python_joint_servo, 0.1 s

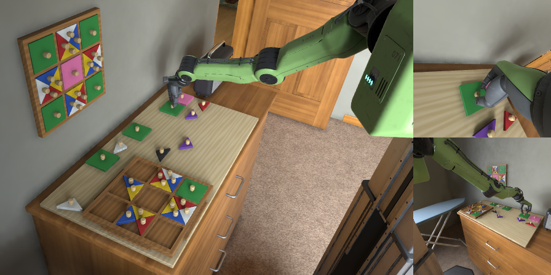R joints 26 36 42 -52 61, 489 -606 50, -1 -1 -100, 30 -95 1, 13, tips 15 27 125, 15 66 126, 7 44 74, -10 40 66. Torso joints 877. Base. Camera 537 573 802, -13 -78 -61, -99 8 11
arm.servo_j([0.448, 0.635, 0.725, -0.915, 1.056])
arm.gripper.move(0.013)
arm.move_thumb(0.015, 0.027, 0.125)
arm.move_index(0.015, 0.066, 0.126)
arm.move_middle(0.007, 0.044, 0.074)
arm.move_ring(-0.010, 0.040, 0.066)
torso.move(0.877)
base.move(0.000, 0.000, 0.000)

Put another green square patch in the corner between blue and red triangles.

arm.servo_j([0.467, 0.627, 0.662, -0.863, 1.042])
arm.move_middle(0.007, 0.044, 0.073)
arm.move_ring(-0.010, 0.040, 0.065)
